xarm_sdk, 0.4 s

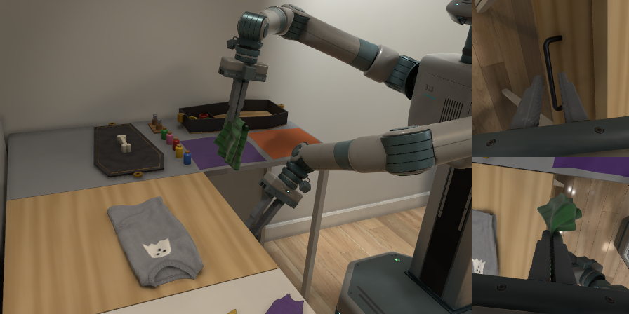R 726 -194 985, 17 0 -99, -98 -1 -17, 3. L 717 -38 698, 61 2 -79, 79 1 61, 26. Base. Camera 1217 924 1423, -38 -83 -42, -92 39 6
right.set_servo_cartesian([725.8, -194.2, 985.4, -170.1, 0.0, -89.4])
right.set_gripper_position(20)
left.set_servo_cartesian([716.9, -37.5, 697.8, 142.3, -0.3, 91.1])
left.set_gripper_position(171)
base.move(0.0, 0.0, 0.0)

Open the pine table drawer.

right.set_servo_cartesian([725.6, -193.9, 985.6, -170.1, 0.0, -89.5])
right.set_gripper_position(0)
left.set_servo_cartesian([720.1, -38.0, 694.9, 141.9, -0.2, 91.1])
